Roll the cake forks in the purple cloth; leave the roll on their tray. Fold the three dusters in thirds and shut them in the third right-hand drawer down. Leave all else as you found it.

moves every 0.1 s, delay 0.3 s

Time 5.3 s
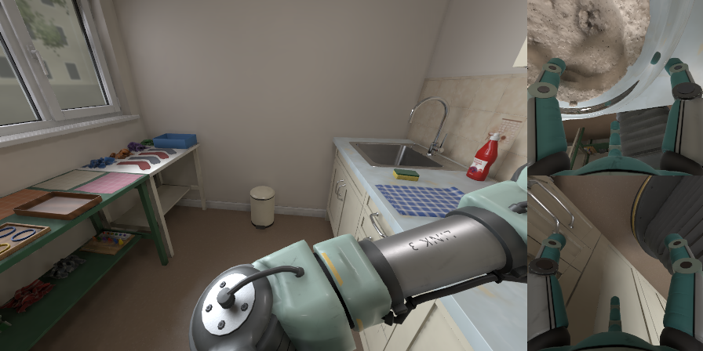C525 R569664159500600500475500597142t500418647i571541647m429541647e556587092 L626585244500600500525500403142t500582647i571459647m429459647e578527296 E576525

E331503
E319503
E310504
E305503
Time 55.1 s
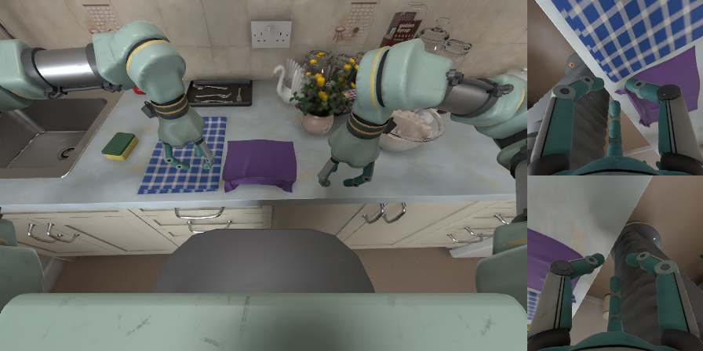C555 R546590313500600500500500400037t500474647i523513646m476514647e614547306 L461590325500600500499500600037t500526646i524487646m477487646e394533305 E500555

L500499498 B498507477
R499499498 B497510468
B495513459
B495515450
B494517443
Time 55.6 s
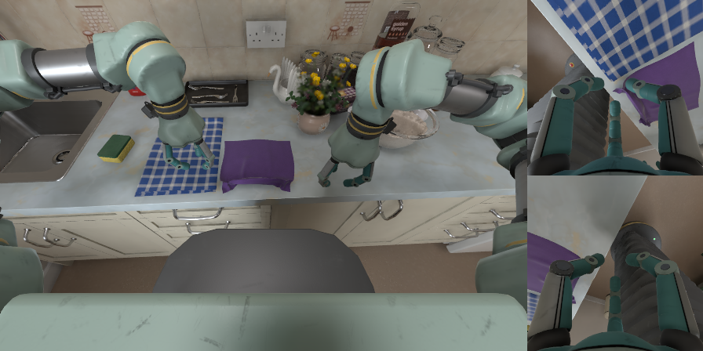C555 R546591312500600500500500400037t500474647i523513646m476514647e614547306 L461591325500600500499500600037t500526646i524487646m477487646e393533304 E500555

B494519436
B493522430
B493524424
B493525420
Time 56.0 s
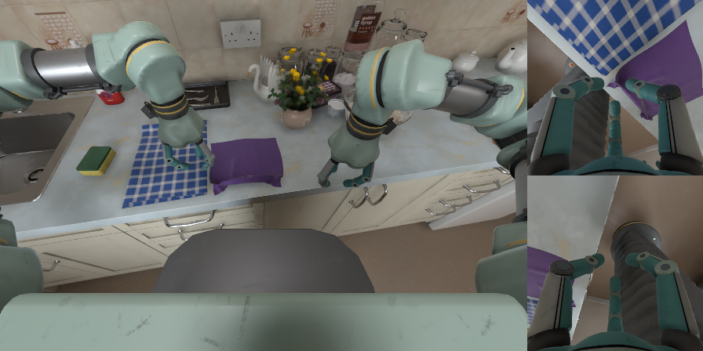C555 R546591312500600500500500400037t500474647i523513646m476514647e615547303 L461590325500600500499500600037t500526646i524487646m477487646e394533307 E500555

B493526416
B492527413
B492527411
B492527411
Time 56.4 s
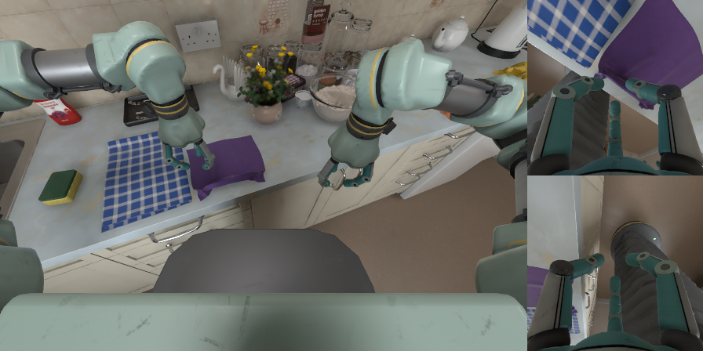C555 R546591313500600500500500400037t500474647i523513646m476514647e614547306 L461591325500600500499500600037t500526646i524487646m477487646e394533305 E500555

B492527411
B492527413
B493526415
B493525419
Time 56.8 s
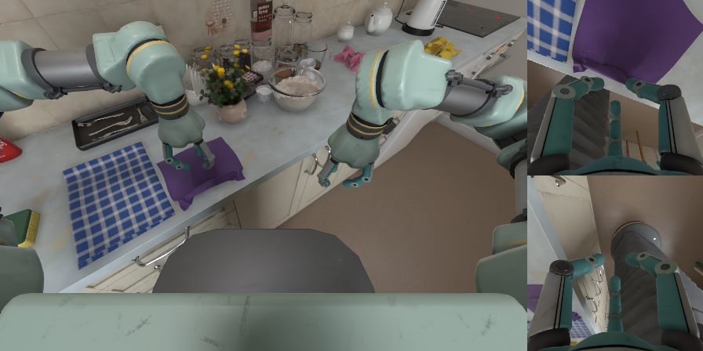C555 R546591313500600500500500400037t500474647i523513646m476514647e615547302 L461591325500600500499500600037t500526646i524487646m477487646e395533308 E500555

B493524423
B493522429
B494520434
B494518441
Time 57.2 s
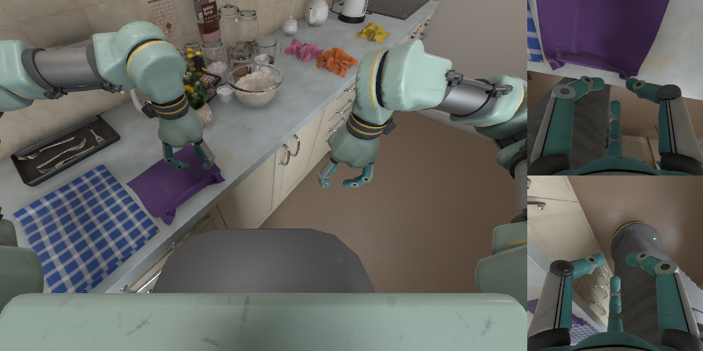C555 R546591313500600500500500400037t500474647i523513646m476514647e614548306 L461591325500600500499500600037t500526646i524487646m477487646e394533305 E500555

B495516449
B496513458
B497510466
B497507475
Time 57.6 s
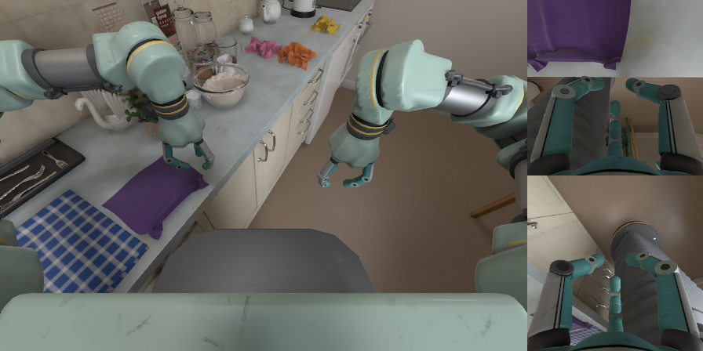C555 R546591313500600500500500400037t500474647i523513646m476514647e614548306 L461591325500600500499500600037t500526646i524487646m477487646e394533305 E500555

B498505485
hold
hold
hold
